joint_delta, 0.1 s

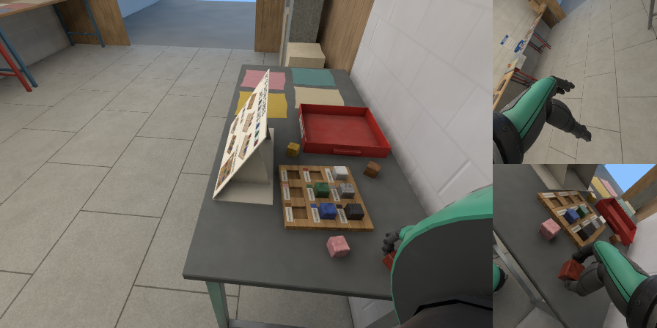R joints -54 5 53 128 63 -59 -34, 150 -470 54, -2 1 -100, 99 -12 -2, 34, tips 14 18 125, 24 67 126, 7 68 125, -10 41 57, -22 40 53. L joints 18 58 22 112 62 -98 7, 431 443 352, 0 0 -100, -100 0 0, 96, tips 15 12 123, 21 -106 124, 4 -106 125, -13 -107 122, -28 -104 102. Torso joints 351. Base. Head -25 42. Camera 90 -36 593, 65 -31 -69, -42 -91 1

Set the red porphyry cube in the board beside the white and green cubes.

R505521525536489466566485t503531491i498483495m499486495r500500500l500501498 L501500498499500501500500 B500500500
